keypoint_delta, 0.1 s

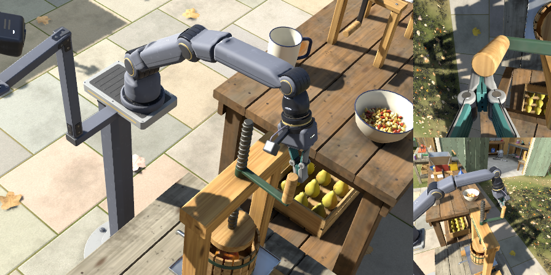R 273 986 852, 20 94 -27, -73 33 60, 0. Camera 2193, 5 72 69, 100 -6 0

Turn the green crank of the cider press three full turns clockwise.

R461500463504496493498500498
